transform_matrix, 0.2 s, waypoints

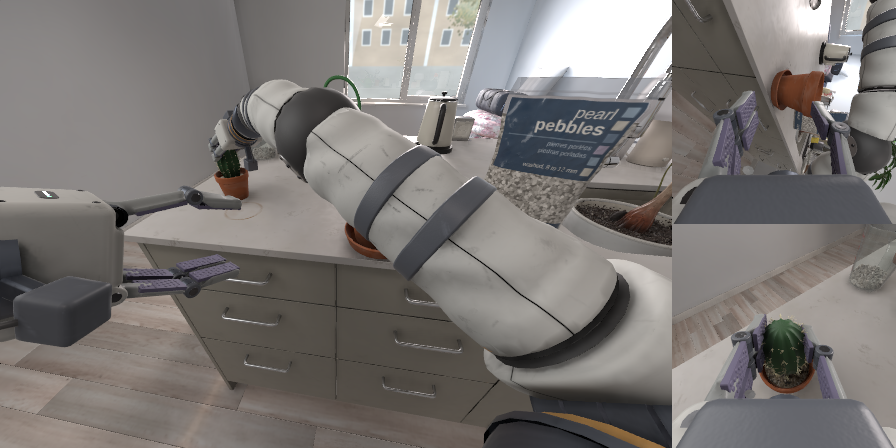R 753 -175 1047, 87 16 -47, 14 -99 -8, 40. L 331 -67 1064, 31 -85 -43, 16 -40 90, 65. Camera 89 -53 1217, 67 -49 -56, -59 -80 0
right matrix: 0.474 0.137 0.870 0.753 -0.002 -0.988 0.156 -0.175 0.880 -0.076 -0.468 1.047; gripper: 0.040
left matrix: 0.937 0.157 0.310 0.331 0.348 -0.398 -0.849 -0.067 -0.010 0.904 -0.428 1.064; gripper: 0.065

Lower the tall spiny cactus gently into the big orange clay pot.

right matrix: 0.474 0.137 0.870 0.751 -0.002 -0.988 0.157 -0.174 0.880 -0.076 -0.468 1.052; gripper: 0.034
left matrix: 0.938 0.158 0.310 0.331 0.348 -0.398 -0.849 -0.067 -0.011 0.904 -0.428 1.064
